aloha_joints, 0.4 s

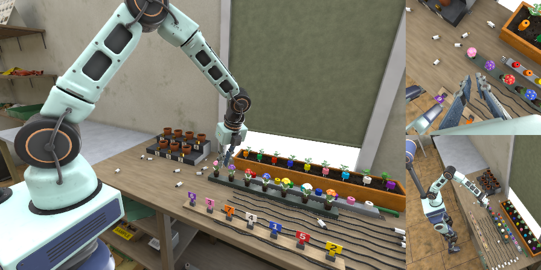R joints 28 35 -9 102 32 47 -110, 494 -212 142, 19 24 -95, 79 -62 0, 16. Torso joints 442. Base. Camera -146 -483 516, 81 47 -35, 50 -87 -1
[0.482, 0.615, -0.150, 1.783, 0.563, 0.814, -1.918, 0.12, 0.442, 0.000, 0.000, 0.000]

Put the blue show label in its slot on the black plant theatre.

[0.708, 0.709, -0.127, 1.591, 0.447, 1.051, -2.262, 0.12, 0.442, 0.000, 0.000, 0.000]
